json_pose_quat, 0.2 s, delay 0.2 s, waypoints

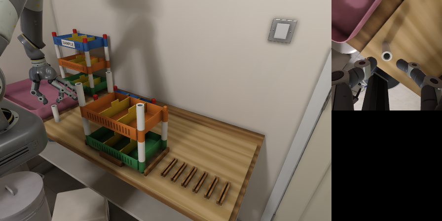R 428 383 940, 3 -4 -100, 64 -77 5, 37, tips 0 -31 176, 30 124 157, 0 29 178, -30 124 157. Camera -60 -571 1422, 74 45 -50, 53 -85 3
{"arm": {"position": [0.428, 0.383, 0.940], "rotation": [0.026, 0.940, 0.340, 0.008], "gripper": 0.037, "thumb": [0.000, -0.031, 0.176], "index": [0.030, 0.124, 0.157], "middle": [0.000, 0.029, 0.178], "ring": [-0.030, 0.124, 0.157]}}

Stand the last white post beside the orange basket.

{"arm": {"position": [0.429, 0.383, 0.915], "rotation": [0.024, 0.939, 0.344, 0.008], "thumb": [0.000, -0.030, 0.175], "middle": [0.000, 0.027, 0.177]}}
